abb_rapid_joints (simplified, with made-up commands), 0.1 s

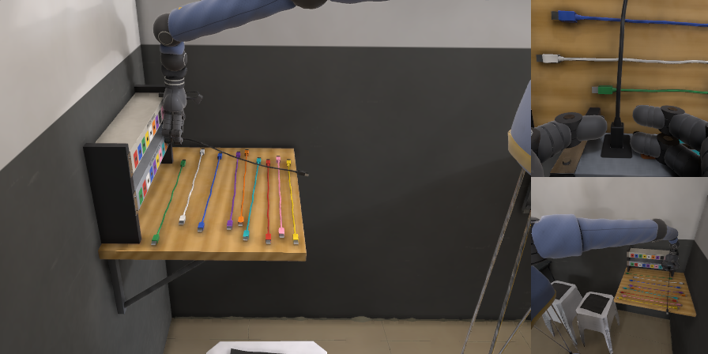R joints 81 45 -114 32 -64 22 -4, 884 -791 957, 5 -1 -100, 3 100 0, 24, tips 0 -24 159, 15 22 160, -15 23 160. Torso joints 927. Base. Camera 593 594 1557, 0 -88 -47, -100 -1 1
MoveAbsJ [81.5,44.8,-114.4,32.1,-63.8,21.5,-3.7], v10, fine, tool0;
g_MoveTo 23.6;
Set_thumb [0.0,-23.6,158.8];
Set_index [15.2,22.0,159.8];
Set_middle [-15.2,23.0,160.0];
Set_torso [927.2];
Set_base [0.0,0.0,0.0];

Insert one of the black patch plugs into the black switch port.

MoveAbsJ [81.6,44.7,-114.6,32.1,-64.4,21.5,-3.7], v20, fine, tool0;
g_MoveTo 23.8;
Set_thumb [0.0,-23.5,159.0];
Set_index [15.2,21.8,159.9];
Set_middle [-15.2,23.8,160.8];
Set_base [-0.1,0.0,0.0];
